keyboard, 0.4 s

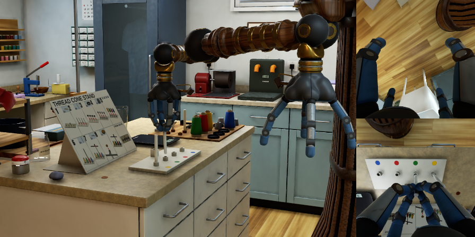R -52 363 1911, 0 100 0, -93 0 -38, 6, tips 0 -11 180, 13 0 179, 0 15 180, -13 0 180. L 335 278 1265, 0 100 0, 18 0 98, 195, tips 0 110 179, 110 0 179, 0 -110 179, -110 0 179. Base. Camera 1376, 0 17 99, 100 0 0

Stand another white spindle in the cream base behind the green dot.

R> d5 f14 w1 j3 x6
